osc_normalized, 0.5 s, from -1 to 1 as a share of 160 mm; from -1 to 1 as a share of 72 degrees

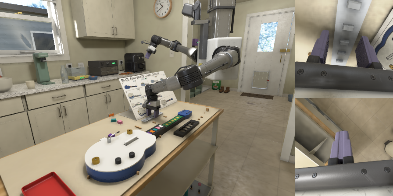R 479 -361 398, 52 2 -85, 10 -99 4, 0. L 499 161 33, 0 0 -100, 70 -71 0, 51. Base. Camera 617 1169 436, -8 -96 -27, -100 9 -3

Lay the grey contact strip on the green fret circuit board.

[0.000, 0.000, 0.000, 0.000, 0.000, 0.000, 1.00, -0.003, 0.000, -0.028, 0.000, 0.000, 0.000, 0.00, 0.000, 0.000, 0.000]
